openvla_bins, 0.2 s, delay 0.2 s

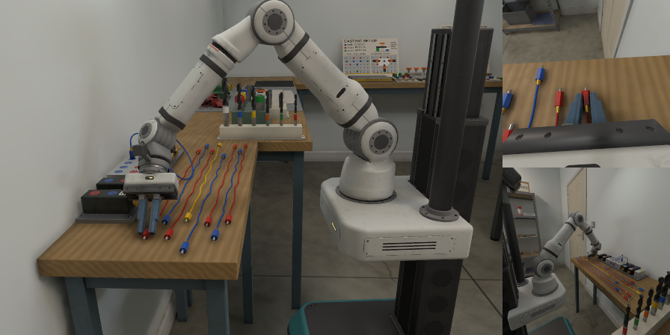R -221 129 847, 0 90 -44, -100 1 2, 13. Base. Camera 411, -2 -94 -33

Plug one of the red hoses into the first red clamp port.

127 96 126 158 117 132 0 128 128 128
